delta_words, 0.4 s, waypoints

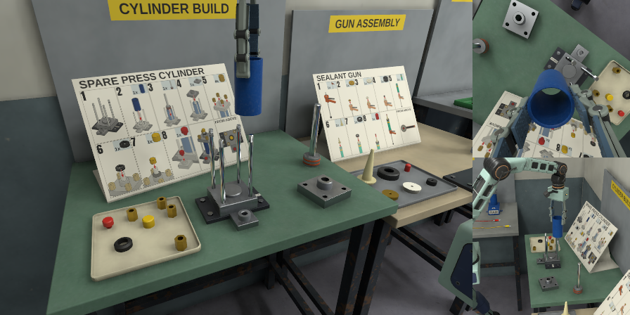R 23 90 618, 0 100 0, -30 1 -95, 56. Base. Camera 400, 0 44 90, 100 1 0

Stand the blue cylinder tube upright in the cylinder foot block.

R left 29 down 3 near 40 ccw 17 close 8 B500500500
